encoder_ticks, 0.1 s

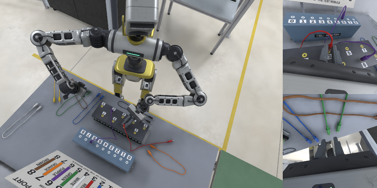R joints 93 75 -123 119 -75 75 64, 239 -284 59, -44 23 -87, -46 -89 0, 23. L joints 51 46 -82 127 5 -50 -118, 439 33 127, 70 -52 -48, -60 -80 -1, 12. Torso joints 473. Base. Camera 717 92 1102, -46 0 -89, -19 98 9
3106,2906,654,3403,1195,2900,2774,23,2632,2570,1113,3496,2108,1480,707,12,473,0,0,2048

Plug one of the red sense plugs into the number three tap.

3106,2905,654,3402,1196,2901,2774,23,2625,2568,1111,3487,2100,1485,709,0,473,0,0,2048
